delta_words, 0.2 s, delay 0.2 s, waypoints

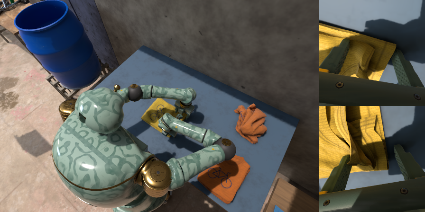R -19 1003 422, 0 99 14, 79 8 -60, 70. L 67 1003 545, -12 99 -1, 79 9 -61, 70. Base. Camera 1020, -7 85 52, 100 8 0

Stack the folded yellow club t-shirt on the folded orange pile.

R left 2 down 2 away 2 tipaway 0 open 1 L left 2 down 3 away 2 tipaway 0 open 1 B500500500
